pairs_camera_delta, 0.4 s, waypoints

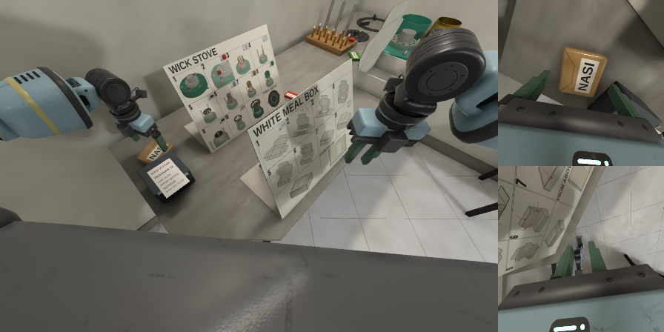R 253 -19 409, -1 55 84, 100 8 -5, 28. L -340 -80 603, 0 53 85, 93 32 -20, 109. Base. Head 5 58. Camera 533, 0 -53 -85

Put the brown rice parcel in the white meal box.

R: position x=+0 y=+0 z=+0 | L: position x=+1 y=+15 z=+27 rotation rx=+0.0 ry=-0.3 rz=-0.4 grip=-8 | base forward=+0 left=+0 turn_left=+0.0
